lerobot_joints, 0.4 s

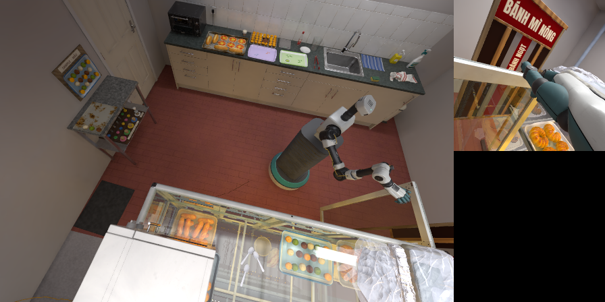R joints 66 17 105 28 -102 13, 591 -275 499, 47 20 -86, 87 2 48, 0, tips 65 96 79, 23 80 105, 5 84 111, -13 78 106, -32 68 91. Torso joints 394. Base. Camera 56 -1369 1612, -32 31 -89, 61 79 6
{"j1.pos": 66.0, "j2.pos": 17.3, "j3.pos": 104.9, "j4.pos": 27.8, "j5.pos": -102.1, "j6.pos": 12.9, "grip.pos": 0, "thumb_x.pos": 64.7, "thumb_y.pos": 96.0, "thumb_z.pos": 79.4, "index_x.pos": 22.9, "index_y.pos": 80.3, "index_z.pos": 104.8, "middle_x.pos": 4.6, "middle_y.pos": 84.4, "middle_z.pos": 111.4, "ring_x.pos": -13.1, "ring_y.pos": 78.1, "ring_z.pos": 105.6, "little_x.pos": -31.9, "little_y.pos": 68.5, "little_z.pos": 91.4, "t1.pos": 393.6, "forward.pos": 0.0, "left.pos": 0.0, "turn_left.pos": 0.0}

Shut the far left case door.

{"j1.pos": 73.7, "j2.pos": 6.0, "j3.pos": 85.9, "j4.pos": 24.7, "j5.pos": -96.7, "j6.pos": 2.7, "grip.pos": 0, "thumb_x.pos": 64.2, "thumb_y.pos": 96.0, "thumb_z.pos": 79.3, "index_x.pos": 22.5, "index_y.pos": 80.6, "index_z.pos": 104.8, "middle_x.pos": 4.6, "middle_y.pos": 84.3, "middle_z.pos": 111.3, "ring_x.pos": -13.3, "ring_y.pos": 78.1, "ring_z.pos": 105.9, "little_x.pos": -32.0, "little_y.pos": 68.9, "little_z.pos": 91.8, "t1.pos": 393.6, "forward.pos": 0.0, "left.pos": 0.0, "turn_left.pos": 0.0}
